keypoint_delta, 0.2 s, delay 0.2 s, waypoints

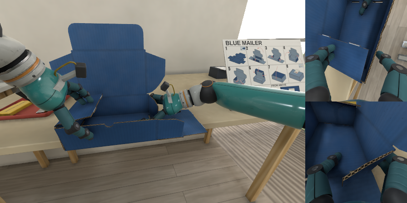R -39 235 393, -91 39 13, 4 -24 97, 75, tips 0 -44 145, 12 50 146, -12 46 147. L -174 177 279, 23 85 47, 37 37 -85, 100, tips 0 58 145, 12 -57 147, -12 -62 146. Base. Head -11 26. Camera 1060, 0 44 90, 100 0 0

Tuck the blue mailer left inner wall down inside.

R499519497503511502503502509t500497501i500497501m500500500 L516506528459506439477550449t500500500i500499500m500506502 B501500500 E497500
